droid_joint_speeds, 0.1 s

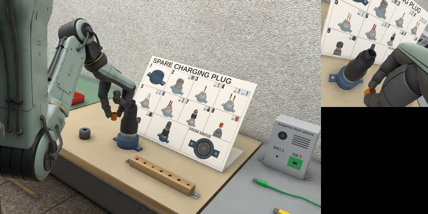R joints -22 -7 135 -34 -106 47, 444 37 143, 0 0 -100, 75 -66 0, 4, tips 20 37 149, 22 68 151, 8 53 77, -13 50 69. Torso joints 687. Camera -284 -412 504, 86 36 -36, 42 -90 12

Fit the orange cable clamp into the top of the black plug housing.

[0.29, 0.48, 0.08, 0.21, -0.17, -0.72, 1.00, 0.000, 0.000, 0.000, 0.000, 0.000, 0.000, 0.000, 0.000, 0.000, 0.000, 0.000, 0.000, 0.000]
